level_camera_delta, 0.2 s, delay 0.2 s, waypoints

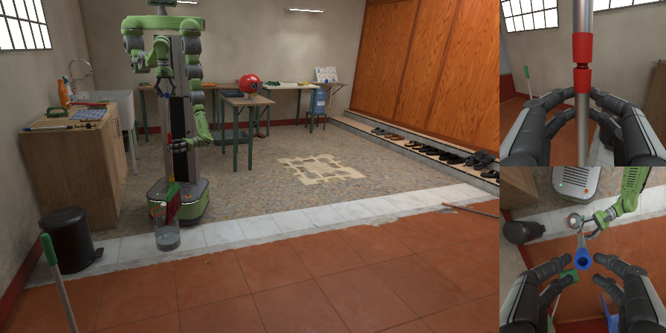R -458 247 1585, 0 100 0, 99 0 13, 31, tips 19 -23 147, 18 24 147, -18 23 147, -18 -23 146. L -470 562 1605, -78 0 -62, -62 0 78, 13, tips 18 13 146, 18 -16 145, -18 -15 146, -18 14 146. Base. Camera 1347, 1 39 92, 100 -2 0

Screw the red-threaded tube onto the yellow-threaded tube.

R514500510500389499501t500500500i500500500m500500500r500500500 L499499500500500500487t500476488i500535479m500536479r500466481 B500500500
